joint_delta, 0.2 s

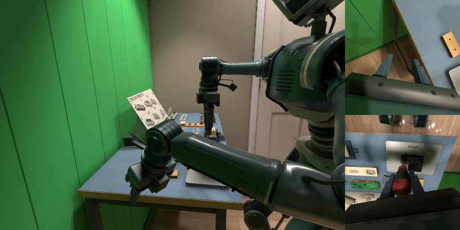R joints 92 10 -87 103 -89 95 -105, 367 29 176, 2 -3 -100, -31 95 -3, 32. L joints 32 55 -31 97 -113 71 -11, 527 317 63, 40 -28 -87, -56 -83 0, 48. Torso joints 404. Base. Camera 349 712 381, 22 -94 -25, -98 -21 -4

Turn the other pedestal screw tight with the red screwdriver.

R498501501505493500233494 B500500500
